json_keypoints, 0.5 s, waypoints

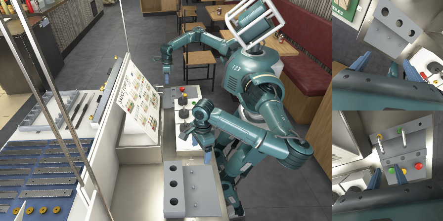R 458 -258 199, 4 0 -100, -5 -100 0, 36. L 323 410 251, 0 1 -100, 35 -94 -1, 90. Base. Camera 418 992 913, 4 -79 -61, -100 0 -6
{"right": {"points": [453.2, -257.7, 318.5, 459.1, -229.7, 198.6, 456.5, -285.9, 198.5]}, "left": {"points": [322.5, 409.6, 371.3, 341.7, 358.6, 251.0, 303.5, 461.9, 251.5]}, "base": [0.0, 0.0, 0.000]}

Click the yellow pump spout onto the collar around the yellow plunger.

{"right": {"points": [537.5, -249.4, 270.2, 544.3, -221.7, 150.3, 543.9, -278.0, 150.5]}, "left": {"points": [323.0, 409.8, 370.5, 342.1, 358.9, 250.2, 303.7, 462.2, 250.9]}}
